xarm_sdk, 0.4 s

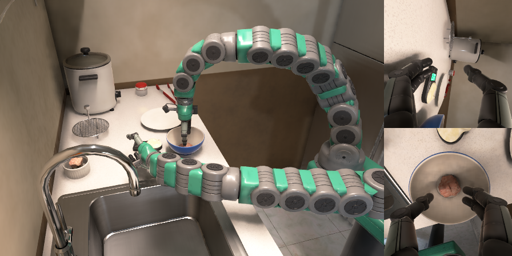R 609 -474 70, 0 0 -100, -42 -91 0, 55, tips 0 -37 146, 12 36 146, -12 36 146. L 816 -476 74, 27 -94 -20, 6 -20 98, 60, tips 0 39 146, 12 -38 147, -12 -38 147. Camera 962 427 718, -33 -78 -53, -92 39 1
right.set_servo_cartesian([608.9, -474.0, 70.1, 180.0, 0.1, -25.0])
right.set_gripper_position(372)
right.move_thumb(0.0, -36.7, 145.6)
right.move_index(11.5, 35.6, 146.3)
right.move_middle(-11.5, 35.6, 146.3)
left.set_servo_cartesian([816.4, -476.1, 74.0, 101.7, 0.0, 16.0])
left.set_gripper_position(405)
left.move_thumb(0.0, 39.2, 145.8)
left.move_index(11.5, -37.6, 146.9)
left.move_middle(-11.5, -38.3, 146.9)

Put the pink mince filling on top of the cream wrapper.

right.set_servo_cartesian([608.4, -475.1, 34.5, 179.8, 0.2, -25.0])
right.set_gripper_position(354)
right.move_thumb(0.0, -34.7, 145.6)
right.move_index(11.5, 33.6, 146.3)
right.move_middle(-11.5, 33.6, 146.3)
left.set_gripper_position(409)
left.move_thumb(0.0, 39.4, 145.8)
left.move_index(11.5, -37.8, 146.9)
left.move_middle(-11.5, -38.5, 146.9)
